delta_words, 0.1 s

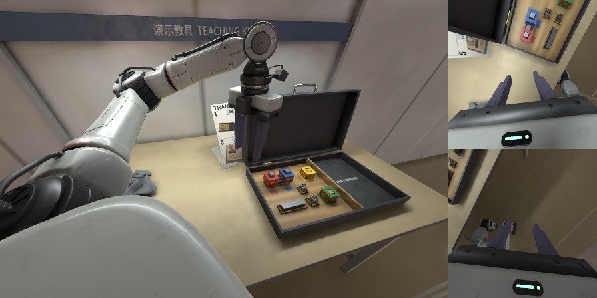R 434 217 -65, 0 100 0, 66 0 -75, 60. L 70 259 362, 0 100 0, 66 0 -75, 60. Base. Head 49 36. Camera 1294, 0 58 81, 100 0 0

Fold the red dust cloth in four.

R right 0 tipaway 0 L right 0 B500500550
